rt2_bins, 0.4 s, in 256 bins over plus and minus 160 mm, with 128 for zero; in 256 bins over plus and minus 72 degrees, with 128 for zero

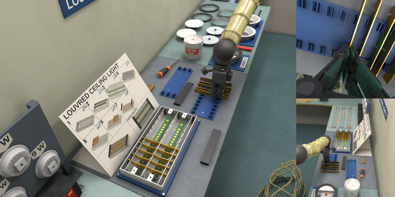R 567 -182 40, 0 0 -100, -13 -99 0, 1. Camera 515 742 812, 31 -69 -66, -94 -34 -8

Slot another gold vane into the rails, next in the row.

0 135 147 169 128 128 128 255
